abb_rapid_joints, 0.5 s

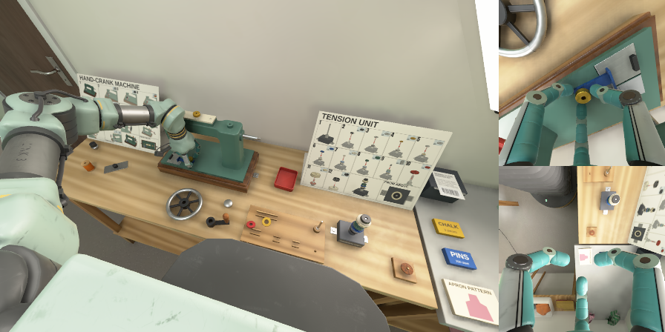R joints 147 73 -122 132 -105 121 -135, 304 -349 397, 0 0 -100, 86 -51 0, 40, tips 0 -28 133, 24 14 133, -24 14 133. L joints 85 52 -113 80 -112 67 101, 545 400 85, 11 2 -99, 4 100 3, 31, tips 0 23 146, 20 -12 147, -20 -12 147. Torso joints 461. Base. Head 16 51. Camera 99 21 691, 61 17 -77, 27 -96 0
T_ROB_R: MoveAbsJ [146.8,73.5,-121.9,132.1,-105.2,120.6,-134.6], vmax, fine, tool0;
T_ROB_R: g_MoveTo 40.2;
T_ROB_R: Set_thumb [0.0,-28.2,132.5];
T_ROB_R: Set_index [24.1,14.1,132.6];
T_ROB_R: Set_middle [-24.5,14.0,132.7];
T_ROB_L: MoveAbsJ [84.6,51.9,-113.3,80.3,-112.2,67.2,100.7], vmax, fine, tool0;
T_ROB_L: g_MoveTo 30.6;
T_ROB_L: Set_thumb [0.0,22.9,146.2];
T_ROB_L: Set_index [20.0,-12.0,147.0];
T_ROB_L: Set_middle [-20.2,-12.3,146.6];
Set_torso [460.5];
Set_base [0.0,0.0,0.0];
Set_head [15.8,50.6];

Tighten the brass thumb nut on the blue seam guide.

T_ROB_R: MoveAbsJ [146.7,73.5,-121.9,132.1,-105.3,120.5,-134.6], vmax, fine, tool0;
T_ROB_R: g_MoveTo 40.3;
T_ROB_R: Set_thumb [0.0,-28.1,132.6];
T_ROB_R: Set_index [24.3,13.9,132.7];
T_ROB_R: Set_middle [-24.8,13.9,132.1];
T_ROB_L: MoveAbsJ [80.6,53.3,-106.8,80.4,-115.0,69.2,147.4], vmax, fine, tool0;
T_ROB_L: g_MoveTo 30.9;
T_ROB_L: Set_thumb [0.0,22.6,146.1];
T_ROB_L: Set_index [20.4,-12.6,147.0];
T_ROB_L: Set_middle [-20.6,-12.6,146.6];
Set_torso [461.3];
